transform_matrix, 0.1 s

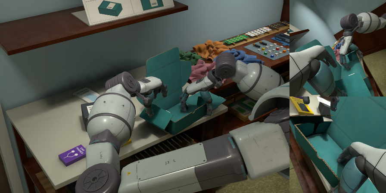R 697 -72 827, -6 -3 -100, 86 50 -7, 90, tips 21 3 153, 30 113 155, 6 113 155. L 706 138 937, 10 -36 -93, -32 87 -38, 58, tips 21 -5 154, 21 -111 155, 8 -55 93. Base. Camera -287 881 1732, 70 -48 -52, -57 -82 -2
right matrix: -0.505 0.861 -0.057 0.697 0.863 0.504 -0.033 -0.072 0.000 -0.066 -0.998 0.827; gripper: 0.090; thumb: 0.021 0.003 0.153; index: 0.030 0.113 0.155; middle: 0.006 0.113 0.155
left matrix: -0.942 -0.318 0.103 0.706 -0.333 0.870 -0.362 0.138 0.025 -0.376 -0.926 0.937; gripper: 0.058; thumb: 0.021 -0.005 0.154; index: 0.021 -0.111 0.155; middle: 0.008 -0.055 0.093
base: 0.000 0.000 0.000

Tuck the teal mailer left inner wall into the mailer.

right matrix: -0.504 0.858 -0.104 0.696 0.864 0.501 -0.049 -0.073 0.010 -0.115 -0.993 0.813; gripper: 0.097; thumb: 0.021 0.002 0.153; index: 0.030 0.115 0.155; middle: 0.006 0.124 0.157
left matrix: -0.969 -0.227 0.099 0.704 -0.246 0.838 -0.486 0.157 0.028 -0.495 -0.868 0.928; gripper: 0.066; thumb: 0.021 0.002 0.154; index: 0.021 -0.118 0.155
